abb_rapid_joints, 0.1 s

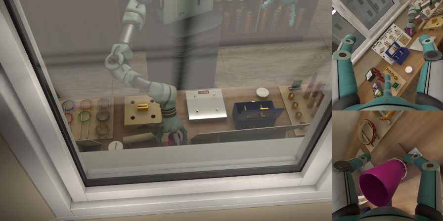R joints 71 43 -66 76 -149 85 13, 697 -355 44, 52 -6 -85, -84 10 -53, 83, tips 0 -50 147, 42 26 146, -42 26 146. L joints 14 70 20 126 131 -54 77, 434 275 350, 60 -79 -7, -79 -59 -15, 142, tips 0 82 147, 71 -41 147, -71 -41 147. Torso joints 253. Base. Camera 1416 -694 1294, -57 24 -78, 41 91 -2
T_ROB_R: MoveAbsJ [71.4,43.3,-65.6,75.8,-149.4,84.8,12.8], vmax, fine, tool0;
T_ROB_R: g_MoveTo 82.9;
T_ROB_R: Set_thumb [0.0,-49.9,146.6];
T_ROB_R: Set_index [41.6,25.7,146.4];
T_ROB_R: Set_middle [-42.4,25.6,146.4];
T_ROB_L: MoveAbsJ [14.2,69.6,19.7,125.8,130.8,-53.7,77.1], vmax, fine, tool0;
T_ROB_L: g_MoveTo 142.1;
T_ROB_L: Set_thumb [0.0,82.0,146.6];
T_ROB_L: Set_index [71.1,-41.1,146.5];
T_ROB_L: Set_middle [-71.1,-41.0,146.5];
Set_torso [253.4];
Set_base [0.0,0.0,0.0];

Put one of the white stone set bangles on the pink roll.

T_ROB_R: MoveAbsJ [72.5,43.5,-65.7,75.9,-149.1,85.8,12.2], vmax, fine, tool0;
T_ROB_R: g_MoveTo 87.5;
T_ROB_R: Set_thumb [0.0,-50.1,146.6];
T_ROB_R: Set_index [45.6,26.9,146.6];
T_ROB_R: Set_middle [-44.9,26.1,146.4];
T_ROB_L: MoveAbsJ [14.2,69.6,19.7,125.8,130.9,-53.7,77.1], vmax, fine, tool0;
Set_base [-0.1,0.1,0.0];
